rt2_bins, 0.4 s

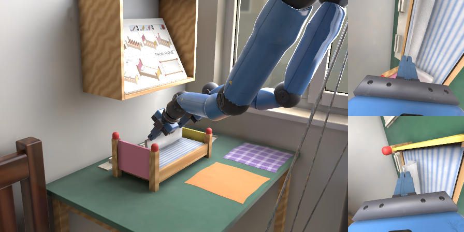R 652 -252 895, 64 -3 -77, -77 3 -64, 2. L 662 -49 895, 64 -3 -77, -77 3 -64, 2. Base. Camera -145 1046 1399, 52 -80 -29, -84 -55 2

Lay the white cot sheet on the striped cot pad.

0 113 129 114 128 128 128 245 114 128 114 128 128 128 255 128 128 128
